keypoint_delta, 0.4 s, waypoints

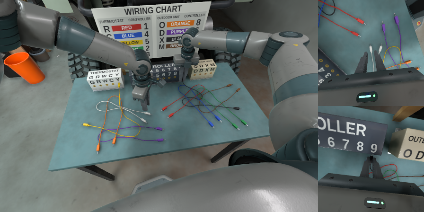R 144 578 612, 0 100 2, 99 0 16, 11. L -65 548 387, 0 100 0, -28 0 -96, 25. Base. Camera 629, 0 82 58, 100 0 0

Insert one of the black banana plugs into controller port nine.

R499502504510501503489501500 L500500500 B500500500
